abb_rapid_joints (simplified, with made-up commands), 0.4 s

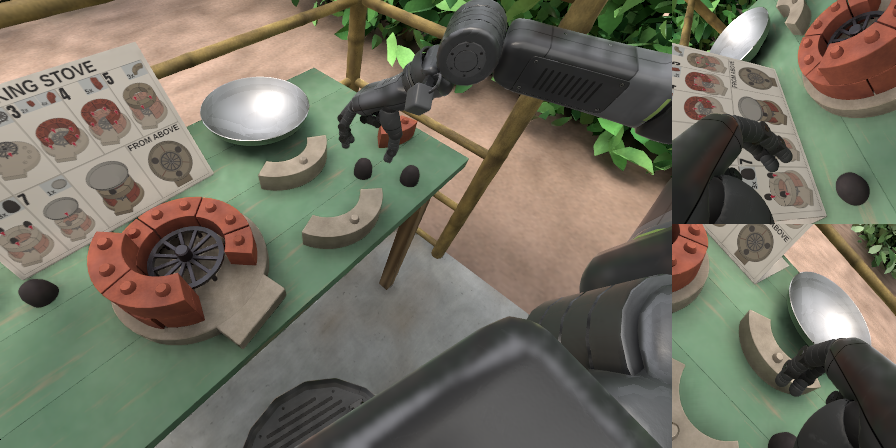R joints 106 80 -97 120 88 -57 11, 429 -296 980, 0 0 -100, 86 51 0, 64, tips 15 7 124, 24 86 126, 6 86 125, -10 40 66, -21 39 60. L joints 96 62 -87 75 121 -75 -59, 521 353 983, 1 0 -100, -36 93 0, 64, tips 15 -7 124, 24 -86 125, 7 -86 125, -10 -40 65, -22 -39 59. Torso joints 263. Base. Head -29 52. Camera 89 -34 1342, 49 -30 -82, -48 -88 3
T_ROB_R: MoveAbsJ [106.0,80.3,-96.9,120.4,87.6,-57.0,11.3], v10, fine, tool0;
T_ROB_R: g_MoveTo 64.1;
T_ROB_R: Set_thumb [15.1,7.1,124.4];
T_ROB_R: Set_index [24.0,86.3,125.6];
T_ROB_R: Set_middle [6.4,86.2,125.4];
T_ROB_R: Set_ring [-9.8,40.4,65.8];
T_ROB_R: Set_little [-21.3,39.1,59.9];
T_ROB_L: MoveAbsJ [96.4,62.3,-87.0,75.4,120.9,-74.7,-58.8], v10, fine, tool0;
T_ROB_L: g_MoveTo 64.1;
T_ROB_L: Set_thumb [15.5,-7.1,124.5];
T_ROB_L: Set_index [24.0,-86.2,125.3];
T_ROB_L: Set_middle [6.9,-86.3,125.2];
T_ROB_L: Set_ring [-9.6,-40.1,65.5];
T_ROB_L: Set_little [-21.6,-39.3,59.0];
Set_torso [263.3];
Set_base [0.0,0.0,0.0];
Set_head [-28.5,51.5];

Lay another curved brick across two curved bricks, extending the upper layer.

T_ROB_R: MoveAbsJ [106.0,80.4,-96.9,120.2,87.8,-57.0,11.0], v50, fine, tool0;
T_ROB_R: Set_thumb [15.2,6.9,124.5];
T_ROB_R: Set_index [23.9,86.2,125.5];
T_ROB_R: Set_middle [6.4,86.1,125.4];
T_ROB_R: Set_ring [-9.9,40.1,65.5];
T_ROB_R: Set_little [-21.7,39.7,59.3];
T_ROB_L: MoveAbsJ [96.5,62.3,-87.0,75.6,120.8,-74.6,-58.6], v80, fine, tool0;
T_ROB_L: g_MoveTo 64.0;
T_ROB_L: Set_thumb [15.5,-7.4,124.5];
T_ROB_L: Set_index [23.9,-87.0,125.3];
T_ROB_L: Set_middle [6.8,-87.1,125.2];
T_ROB_L: Set_ring [-9.6,-40.1,65.3];
T_ROB_L: Set_little [-21.4,-39.3,58.4];
Set_base [1.9,18.9,-3.5];
